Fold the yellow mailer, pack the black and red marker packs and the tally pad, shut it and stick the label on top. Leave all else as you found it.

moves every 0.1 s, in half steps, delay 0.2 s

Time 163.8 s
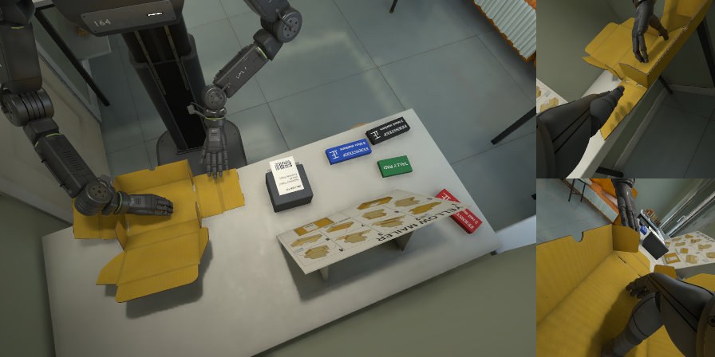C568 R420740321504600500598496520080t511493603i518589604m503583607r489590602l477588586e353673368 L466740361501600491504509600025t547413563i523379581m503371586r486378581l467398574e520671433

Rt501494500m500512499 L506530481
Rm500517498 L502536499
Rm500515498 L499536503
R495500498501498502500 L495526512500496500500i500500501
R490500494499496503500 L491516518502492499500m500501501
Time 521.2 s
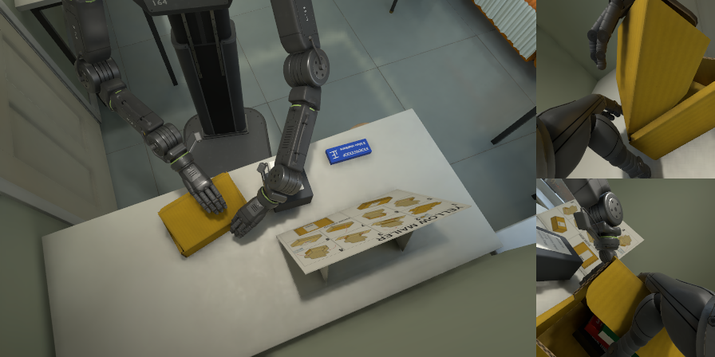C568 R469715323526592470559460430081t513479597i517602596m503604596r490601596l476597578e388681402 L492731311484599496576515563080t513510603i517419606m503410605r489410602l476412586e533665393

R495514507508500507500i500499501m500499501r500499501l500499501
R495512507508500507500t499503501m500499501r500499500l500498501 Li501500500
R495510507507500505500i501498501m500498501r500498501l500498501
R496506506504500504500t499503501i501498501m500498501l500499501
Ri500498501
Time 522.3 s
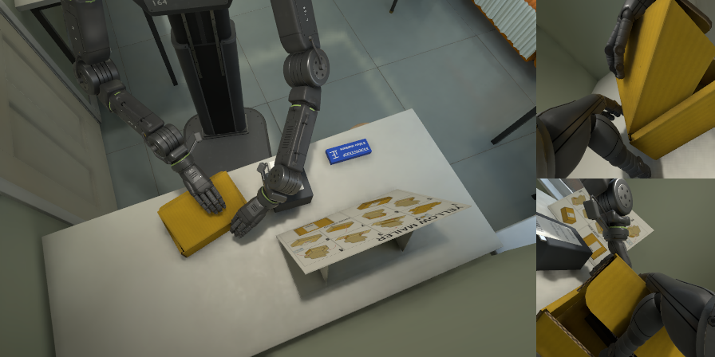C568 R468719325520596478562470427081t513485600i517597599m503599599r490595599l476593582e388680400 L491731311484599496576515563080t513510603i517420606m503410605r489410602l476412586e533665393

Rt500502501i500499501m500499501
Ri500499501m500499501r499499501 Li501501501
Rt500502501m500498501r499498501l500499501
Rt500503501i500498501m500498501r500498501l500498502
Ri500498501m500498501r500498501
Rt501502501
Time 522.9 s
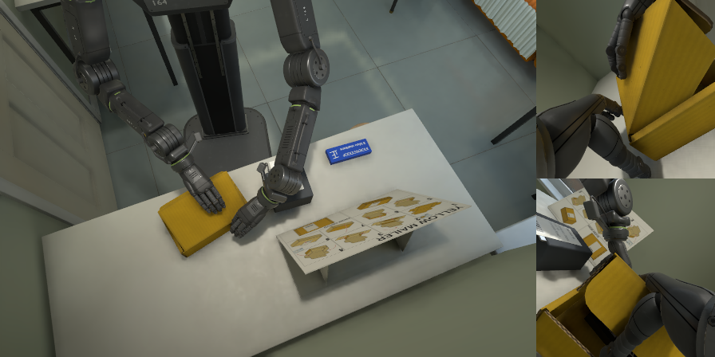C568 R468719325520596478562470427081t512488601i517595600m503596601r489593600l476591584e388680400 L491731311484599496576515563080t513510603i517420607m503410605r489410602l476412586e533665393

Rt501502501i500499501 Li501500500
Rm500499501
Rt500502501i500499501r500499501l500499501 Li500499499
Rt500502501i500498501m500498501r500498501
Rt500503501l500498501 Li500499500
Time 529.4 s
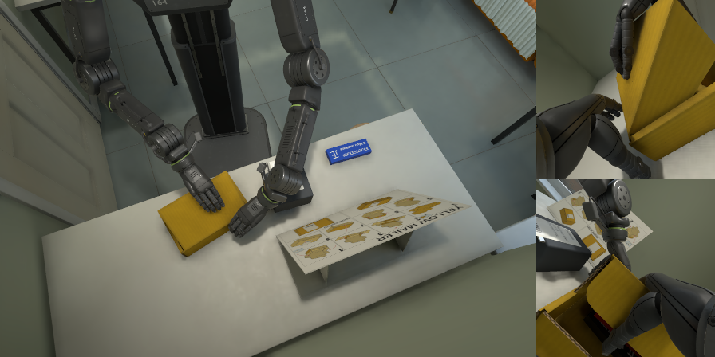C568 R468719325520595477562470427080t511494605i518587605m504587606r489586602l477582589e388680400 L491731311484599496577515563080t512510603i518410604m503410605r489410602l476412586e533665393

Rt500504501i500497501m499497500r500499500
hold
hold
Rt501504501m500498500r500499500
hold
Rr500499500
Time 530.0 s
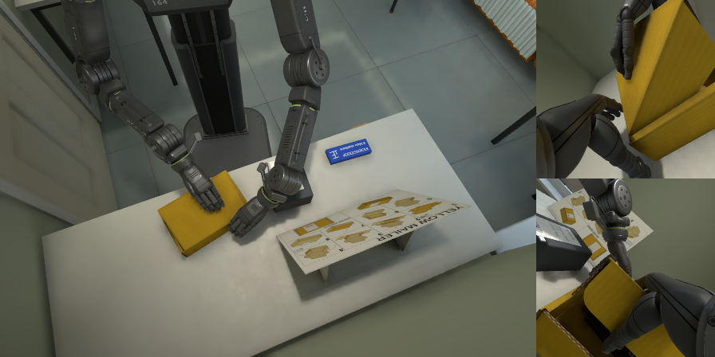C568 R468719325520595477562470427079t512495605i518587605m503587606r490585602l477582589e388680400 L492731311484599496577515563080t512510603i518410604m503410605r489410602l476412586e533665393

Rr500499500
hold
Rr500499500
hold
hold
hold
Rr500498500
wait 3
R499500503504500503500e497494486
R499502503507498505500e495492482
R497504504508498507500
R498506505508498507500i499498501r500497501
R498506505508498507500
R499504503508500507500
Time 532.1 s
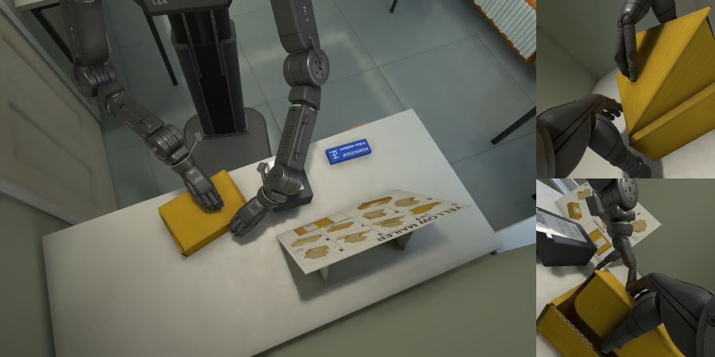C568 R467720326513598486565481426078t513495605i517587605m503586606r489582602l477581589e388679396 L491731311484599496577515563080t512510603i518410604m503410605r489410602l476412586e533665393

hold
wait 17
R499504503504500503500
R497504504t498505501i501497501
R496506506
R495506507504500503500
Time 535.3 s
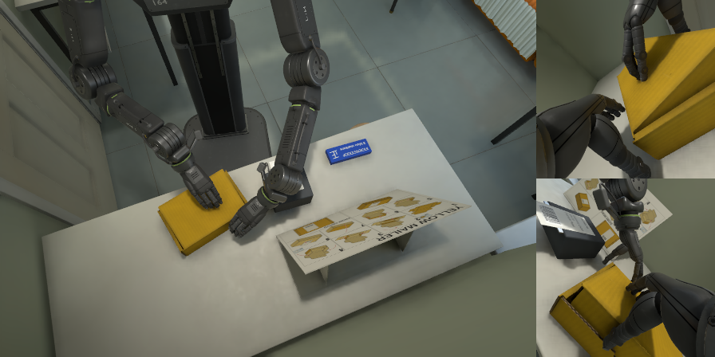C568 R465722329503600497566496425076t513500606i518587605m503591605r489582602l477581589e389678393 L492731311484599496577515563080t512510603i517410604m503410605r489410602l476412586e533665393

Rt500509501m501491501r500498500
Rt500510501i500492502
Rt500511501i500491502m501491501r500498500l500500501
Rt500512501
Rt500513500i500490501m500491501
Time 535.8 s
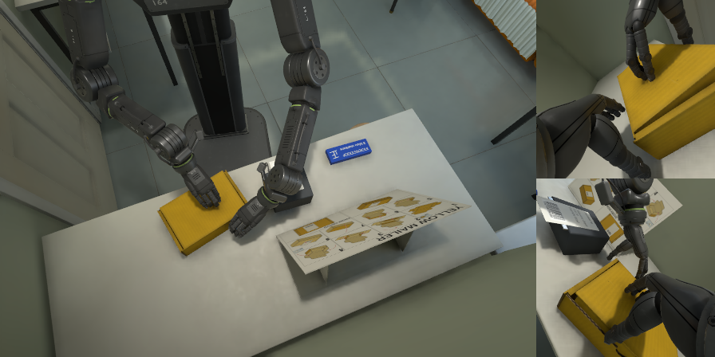C568 R464722330499600501566502425070t513504607i518584606m503589604r489579602l477581589e390678392 L491731311484599496577515563080t512510603i517410604m503410605r489410602l476412586e533665393

Rt500515500m500491501r500501500
Rt500516500i500490502
Rt500518499i500488502m500490501r500499500l500499500
Rt500519499r500497500
Rt500520499i500487501m500490501
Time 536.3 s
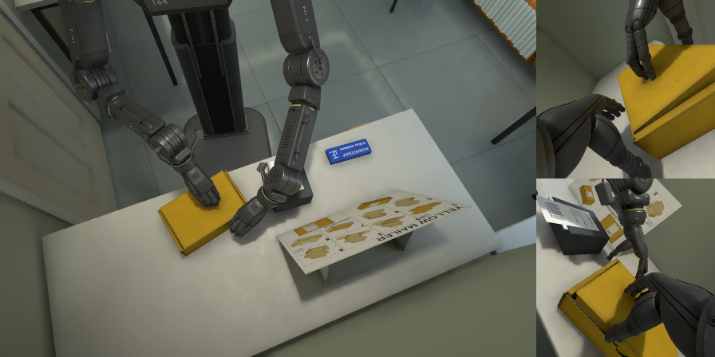C568 R464722330499600501566502425067t513505607i518582606m503587604r489579602l477581589e390678392 L491731311484599496577515563080t512510603i517410604m503410605r489410602l476412586e532665393

Rt500521498i500486501r500499500
Rt501523498m500490501r500502500l500500501
Rt501524497i499485501
Rt501525497i499484501m500489501r500499500l500499501
Rt501526497i500484501r500496500
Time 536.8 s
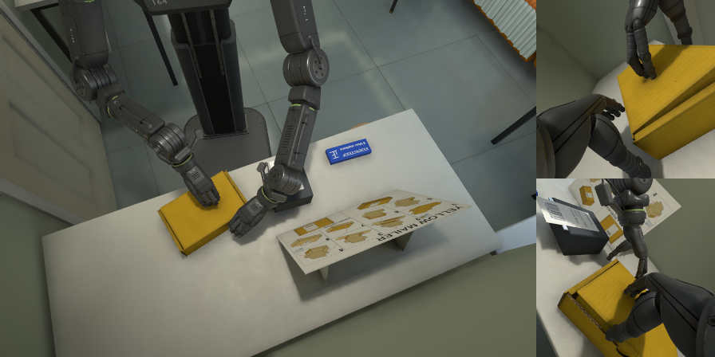C568 R464722330499600501566501425063t513507606i518581606m503584605r489578602l477580590e389678392 L491731311484599496577515563080t512510603i517410604m503410605r489410602l476412586e532665393

Rt501527496i500483501m501489501r500495500
Rt501528495i500483500m501489500r500499500
Rt501529494i500482500m501488500r500503500l500499500
Rt501530494i500481500r500503500
Rt501528493m500489500r500495500l500498501
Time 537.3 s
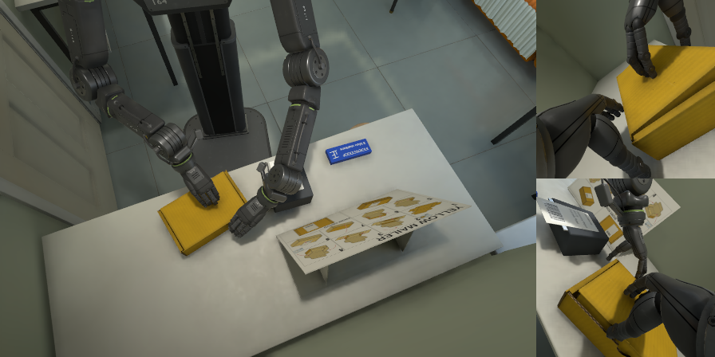C568 R464721330500600500566501425058t513510606i517579606m503582605r490574602l477579590e389678392 L491731311484599496577515563080t512510603i517410604m503410605r489410602l476412586e532665393

Rt501523495i500483500m500491500r500495500l500498501
R501498502t500498500i500502500m500502500r500501500l500501500 L499500503i502501501
Rt499482502i500504499m500497500r500497500l499496501
R496494506t499474502i500510499m500501500r500501500l500498501 Li501502501
R496490506t499488500i500500499m500495500r500494500l500494501
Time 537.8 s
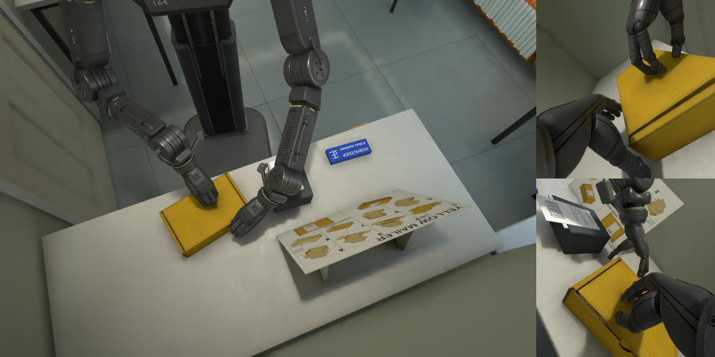C568 R464722330498600502566503425033t514524604i517567606m504573605r489573602l477577591e390678392 L492731311484599496576515563080t512510603i517410604m503410605r489410602l476412586e533665393

R496484506t499490500i500504499m500502500r500502500l501500500
R489482510499500498500t500495500i500503500l500501500
R478480518496500497500t500490500i500509500m500508500r500509500l500505498
R454482532493502495500t500487500i500513500m500512500r500511500l500510496
R423484548489504492500t500484499i500514499m500516500r500513500l500510496
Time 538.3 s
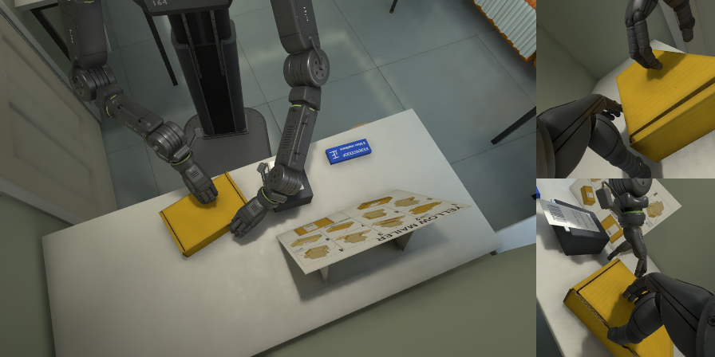C568 R462719332499600502566502425056t513505604i517574605m504574605r489575602l477576591e387677393 L492731311484599496576515563080t512510603i518411604m503410605r489410602l476412586e533665393

R422496549491504491500t500488498i500511498m500512500r500509499l499511494
R444510535494502492500r500507499
R475522517t500499500i500502500m500501500l499504498 Li500499500
R494528505r500502500
R501530502
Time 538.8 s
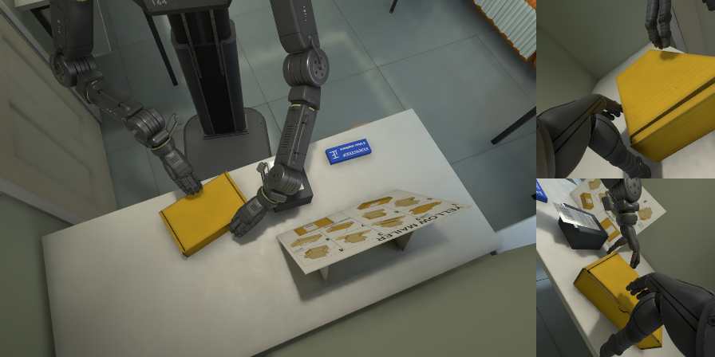C568 R450719339504600496564495424081t513489603i517590604m503590605r489589602l477586587e374676403 L491731311484599496577515563080t512510603i518412605m503410605r489410602l476412586e533665393

R501532502
R499524503
R499514503
hold
hold
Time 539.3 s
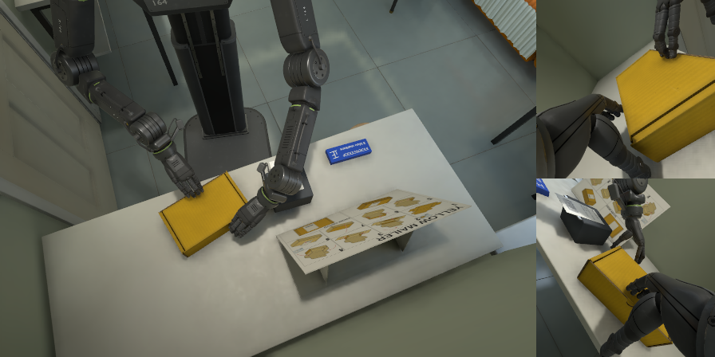C568 R450725339504600496565494424081t513490603i517590604m504590605r489590602l476588586e374677405 L491731311484599496577515563080t512510603i518412604m503410605r489410602l476412586e533665393

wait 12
Rm499500501
hold
hold
hold
hold
hold
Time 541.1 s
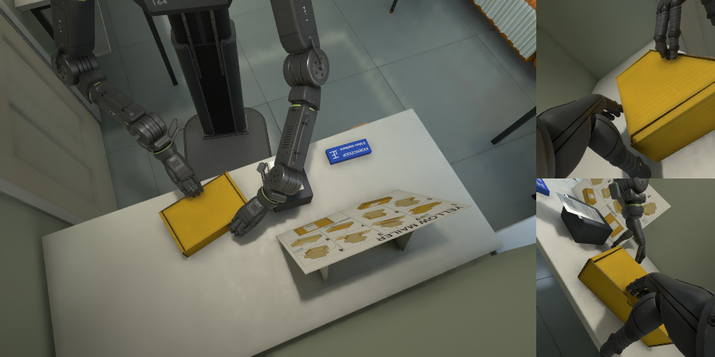C568 R450725339504600496565494424081t513490603i517590604m503590606r489590602l476588586e374677405 L491731311484599496577515563080t512510603i518412604m503410605r489410602l476412586e532665393

R490462498496498497500 L517468507498492501500t500498501i500501500m500502500r500503500l500502501
R478430496492494493500t500502501i500498501m500497500r500498500l500498501 L532440515496484502500t500493502i500503501m500503501
R470422495488492490500t500503501m501499500r500496500l500497502 L537418528489476501500t500494501i500505500m500506500r500504500l500503501
R467444497488492490500t500514503i500493502m501496500r500495500l500497502 L527416545485474501500t500493501i500503500r500504500l500504502
R466464495488494490500t500504501i500497501r500496500l500499501 L517430561482470500500t500495500i500501499m500504500r500504500l500505503
R463472494490494489500t500504499i500493500m500494499r500494500l500497502 L511446575484466504500t500496500i500501499m500505500r500506500l501506503
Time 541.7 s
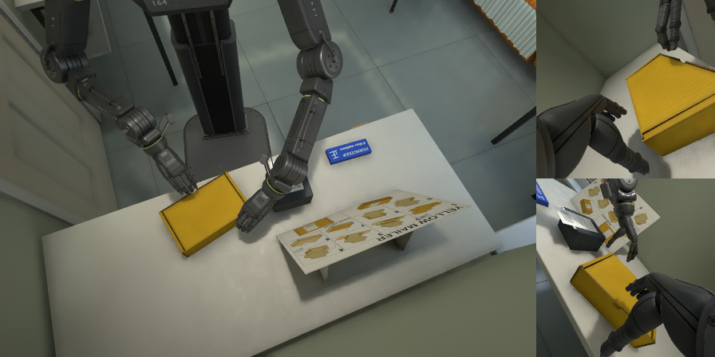C568 R446714338509599491567487427080t513495605i517586605m503588606r489586602l476585587e367673405 L497720314485598489569518571073t513503605i517419607m503416605r489415603l476416588e545665402

R463476494490494489500t500500499i500497500m500490500r500494500l500496502 L508462588483464506500t500497500i500504498m500505500r500504500l501505502
R463476494490494489500t500504499i500496499m500489499r500493500l501494503 L508472595484462508500t500496500m500505500r500506500
R466478495490494489500t500504500i500492500m500495500r500494500l501491503 L509478598484460508500t500496500i500492498m500505500l500504501
R467480497490494489500t500504500i500496500m500495500r500494500l500496501 L509482594487462509500t500496500i500487499m500505500r500504500
R476486497t500505500i500496500l500496501 L508488565489472505500t500499500i500492499m500501500r500504500
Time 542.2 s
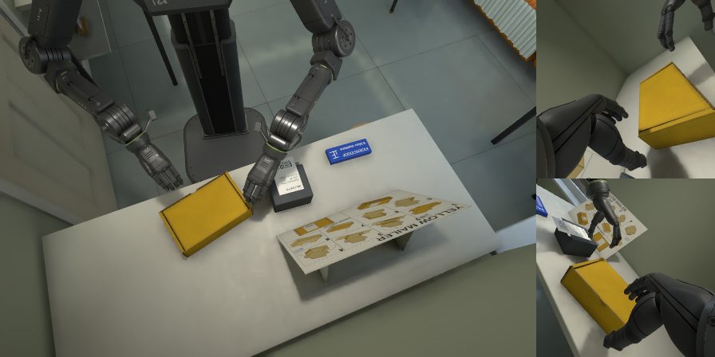C568 R438709336517597484569476431062t513501604i517577605m504575605r490577602l477578591e357666406 L499711332486595473547530583062t513497605i517422606m503423605r489423602l477423591e553671428

Rt500506500m500498500 L506494533t500492500i500510500m500501500
R497496499t501518499i500491500m500496500r500499500 Lt500499500i500501500m500502500r500501500
Rt500501500i501500500m500499500 Lt500499500i500502499m500503500r500501500
Ri501500500 Li500505499
Ri500502500 L500500504t500494500i500502501
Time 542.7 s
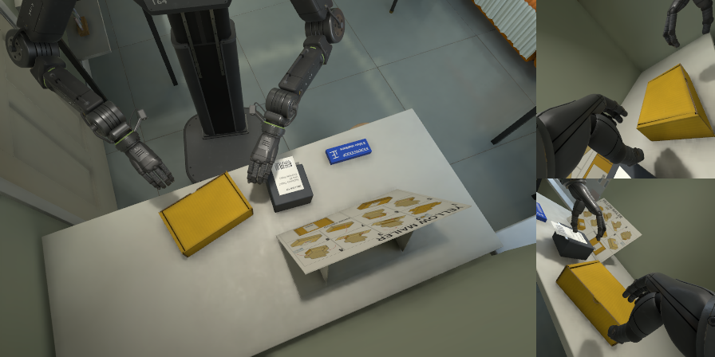C568 R435707335521596481569472433044t513514604i517570606m504571605r490573602l477574592e353663406 L500709339488594467535535587057t513493605i517418606m503427605r489426602l477425591e549675440

Lt501478497i500508501m500506499
R500500504 Lt500502500i500502499m501500500
L500500504i500504499m500499500
Lt500512500i500502499r500501500l500501500
Li500502500
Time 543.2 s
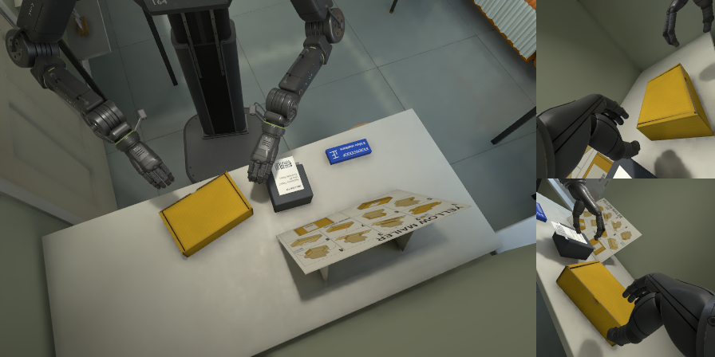C568 R435707336521596481569472433052t513507605i518572606m504571605r490573602l477574592e353663407 L500709340488594467535535587044t513485605i517427606m504430605r489427602l477425591e549675440

R499498503 Lm500499500
Lt500501500
hold
L500498500
hold
R501498502e496506496 Le504510496
Re492514493 L499498503e507518496
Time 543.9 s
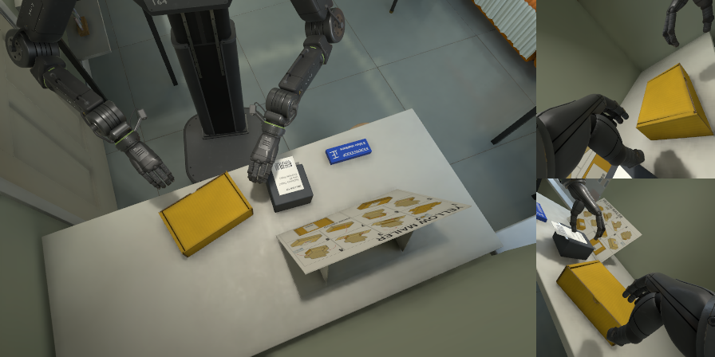C568 R435707336520596481569472433052t513507605i517572606m504571605r490573602l477574592e353663407 L500709340488594467535535587053t513494604i517428606m503428605r489428602l477426591e549675440

Re492520493 Le509526495
R501496502e492524493 Le508530494
Re491528491 L501496502e510534493
R499498503e490532489 Le511540490
Re490534489 Le511542490
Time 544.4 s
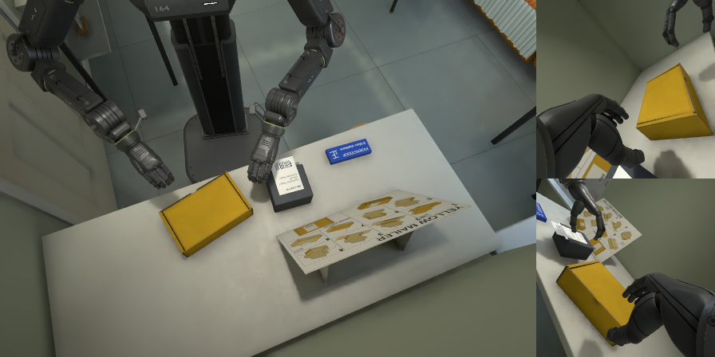C568 R436707336520596481569472433052t513507605i517572606m504571605r490573602l477574592e352667405 L500709340488594467535535587053t513494604i517428606m503428605r489428602l477426591e551680439

Re491534487 Le510542488
Re491534487 Le511542486
Re491536487 Le511542486
Re493536486 Le510544484
Re495536485 Le509544482
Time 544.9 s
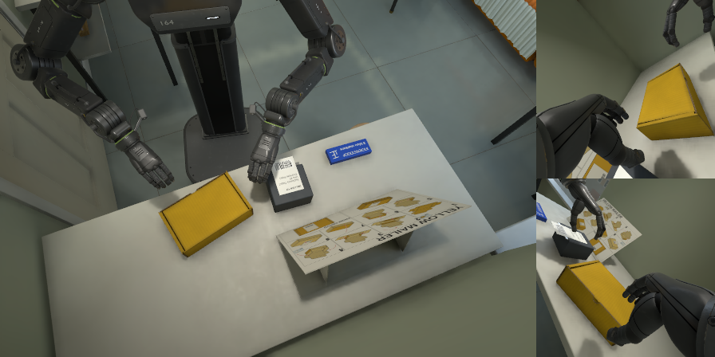C568 R435707336520596481569472433052t513507605i517572606m504571605r490573602l477574592e349675403 L500709340488594467535535587053t513494604i517428606m503428605r489428602l477426591e553689437

Re495534485 L501500502e509540482
Re495530487 Le507536483
R501500502e496524488 Le506530486
Re497520490 L499500503e504524487
Le504516489
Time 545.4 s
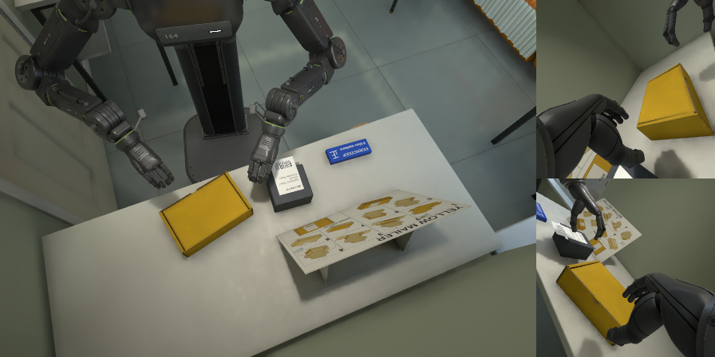C568 R435707336520596481569472433052t513507605i517572606m504571605r490573602l477574592e348682400 L500709340488594467535535587053t513494604i517428606m503428605r489428602l477426591e555698434

hold
hold
hold
hold
B497505502
B491514507
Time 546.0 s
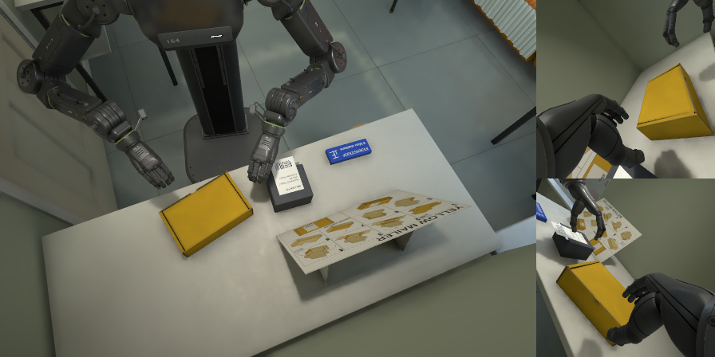C568 R435707336520596481569472433052t513507605i517572606m504571605r490573602l477574592e348684399 L500709340488594467535535587053t513494604i517428606m503428605r489428602l477426591e555700432

B484525513
B478535518
B472543523
B468549526
B465554528
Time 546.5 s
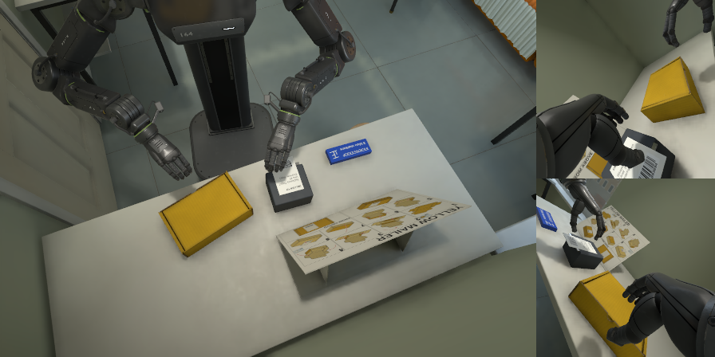C568 R453707346521596482572472437052t513507605i517572606m504571605r490573602l477574592e363684405 L518709354490594467531535589053t513494604i517428606m503428605r489428602l477426591e569699449

B464556529
B464555529
B465553528
B468548526
B473542522
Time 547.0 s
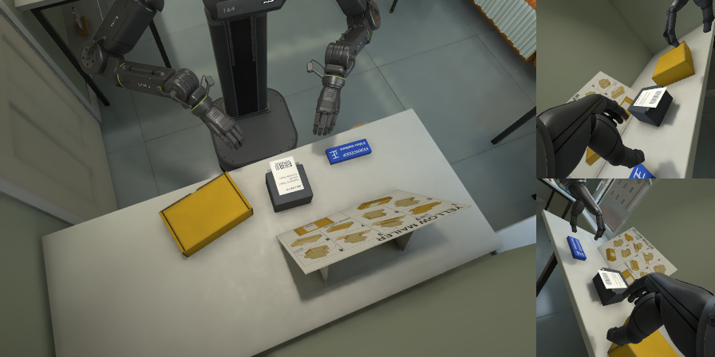C568 R486707368523596484578472444052t513507605i517572606m504571605r490573602l477574592e387684416 L549709381492594466522535591053t513494604i517428606m503428605r489428602l477426591e588700477

B479533518
B485524512
B492513507
hold
hold
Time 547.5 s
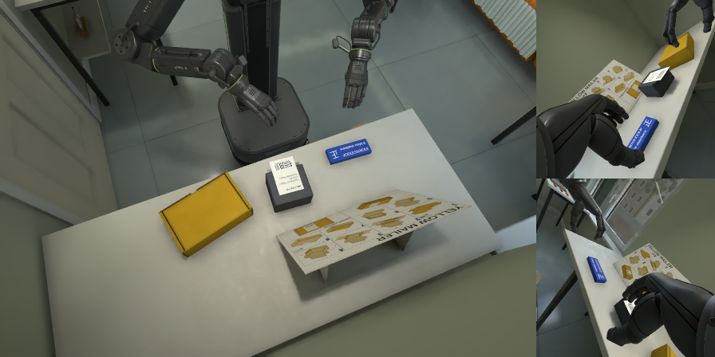C568 R507707385524596486582472449052t513507605i517572606m504571605r490573602l477574592e407684427 L570709403495594465516535592053t513494604i517428606m503428605r489428602l477426591e603700503

hold
hold
hold
hold
hold
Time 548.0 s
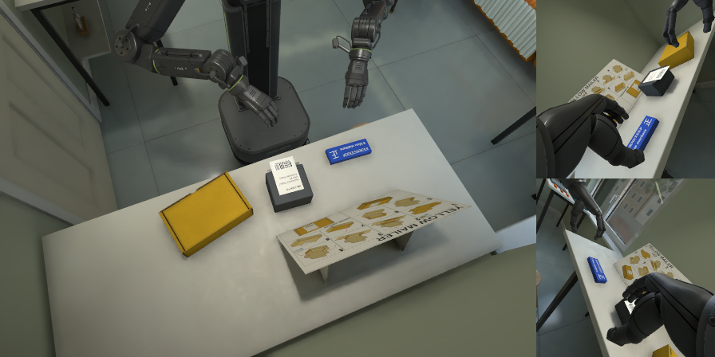C568 R507707385524596486582472449052t513507605i517572606m504571605r490573602l477574592e408684428 L570709402495594466516535592053t513494604i517428606m503428605r489428602l477426591e604700504

hold
R506498490493512495500t500501500i500499500m500499500r500498500l500499500
R512496480486524489500t500506500i500498500r500497500l500497500
R518496473479534486500t500502500i500499500m500498500l500498500
R518494469478536484500t500505500i500498500r500497500l500498500
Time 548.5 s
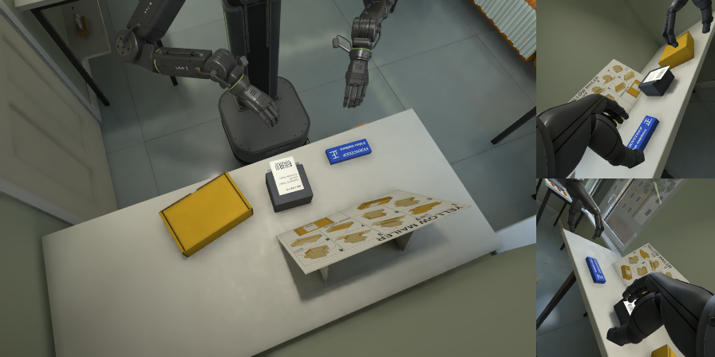C568 R508707384525595483579470447051t513507605i517571606m504571605r490572602l477573592e409684428 L570709402495594466516535592053t513494604i517428606m503428605r489428602l477426591e604700505

R518494469478538484500t501515498i500492499m500495499
R518496469478538484500t500502500i500496500m500496500r500497500l500497500
R514508475478538484500t500505500i500497500m500497500
R512520478477538485500t499496500m500498500r500498500
R508530485477538485500t500497500r500498500l499498500
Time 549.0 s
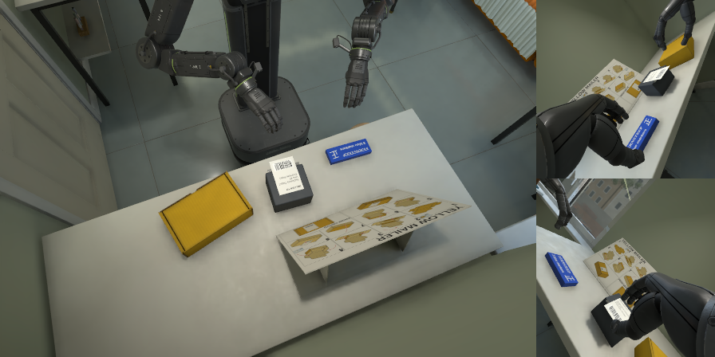C568 R512706376528588462559453434036t513517604i517565605m504566605r490568602l477569592e418698437 L570709403495594466516535592053t513494604i517428606m503428605r489428602l477426591e604700505

R506534486477538485500t500498500i500498500m500498500r500498500l499498500
R505536488478538484500t500504500m499500500r500497500l500498500
R504542487478536484500t500501500i500498500m500499500r500498500l500498500
R508554480482530487500t500503500i500497500m500499500r500498500e581526571
R511562477487524491500t501509499i500494499m500497500e561514536
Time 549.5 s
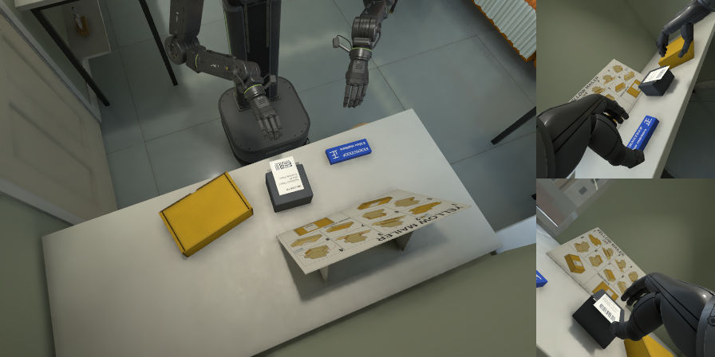C568 R513713371524576439530435430034t513517604i517563605m503564605r490564602l477566592e439713460 L570709403495594466516535592053t513494604i517428606m503428605r489428602l477426591e604700505

R508550480491514496500t500501500i500499500m500500501e534506510
Rt500497500i500502500m500499500
hold
hold
hold
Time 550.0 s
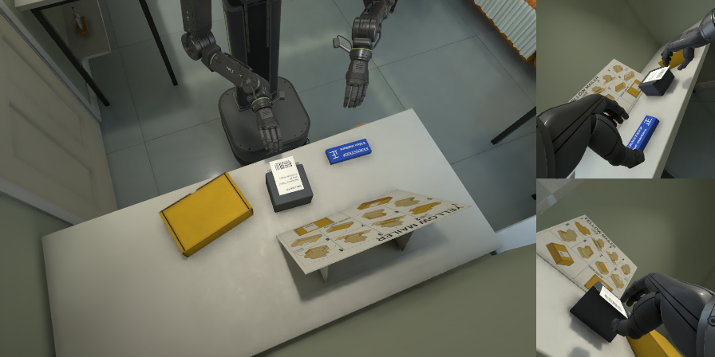C568 R515722367520571432520429432031t513519604i517561605m503563605r490563602l477565592e447715465 L570709402495594466516535592053t513494604i517428606m503428605r489428602l477426591e604700505

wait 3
R499498498
hold
hold
R498500501
hold
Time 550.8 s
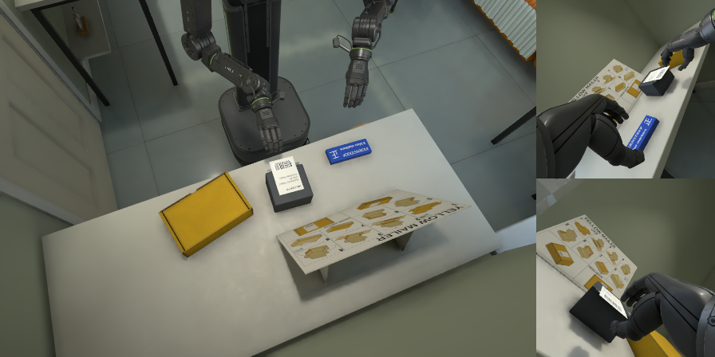C568 R515722367520571432520429432033t513517604i517562605m503562605r490563602l477565592e447715464 L570709403495594466516535592053t513494604i517428606m503428605r489428602l477426591e604700505

hold
R506506481500502500500t500502500i500499500r500499500l500499500e504500473
R516510461t500507499i500496500m500498500l500498500e508500449
R517510449500502500500t500502500i500499500m500499500r500499500e507498434
R514506453t500506499i500496499m500498500r500499500e510496444
R511502459t500497501i500501500m500499500e511496456
R510500466e514496466
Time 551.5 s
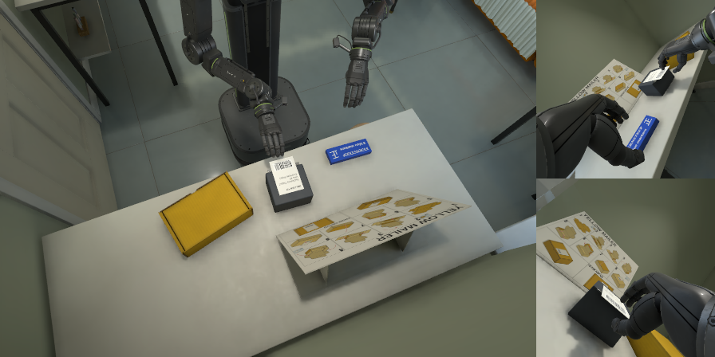C568 R517724360519571432519429432027t513521604i517560605m503561605r490562602l477563592e448714455 L570709403495594466516535592053t513494604i517428606m503428605r489428602l477426591e604700504

R507498478e511498477
R502498490m500501500e505498488
Re503500496
Rt500503500i500498500m500498500r500498500l500497500
Rt500505500i500495500m500496500r500495500l500495500
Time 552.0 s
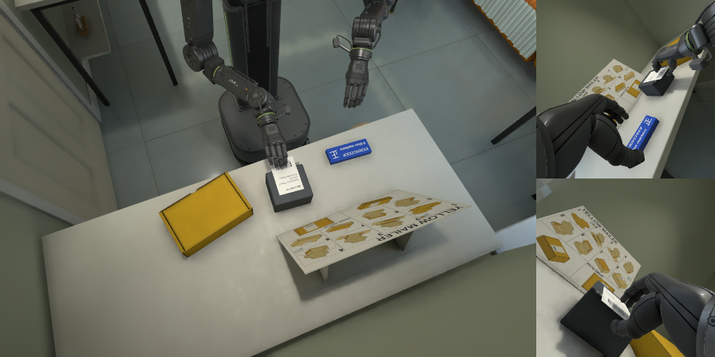C568 R519724354519571432519429432030t513518605i517561605m503561605r490561602l477563592e450714451 L570709403495594466516535592053t513494604i517428606m503428605r489428602l477426591e604700505

R499498503m500496500
Rt500503499i500499500m500499500
Rt500509498i500497499m500498500
Rt500501500i500499500m500500501
Rt500505499i500497500m500499500r500495500l500495500
